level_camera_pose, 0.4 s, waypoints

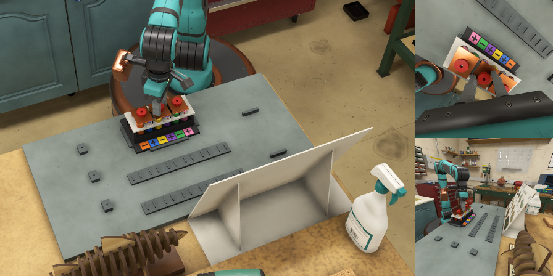R -68 1303 1194, 0 100 0, -30 0 -95, 33. Base. Camera 1411, 4 77 64, 100 -5 0
R483826548500600500470500405033 B500500500

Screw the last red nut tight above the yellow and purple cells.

R483823548500600500470500405033
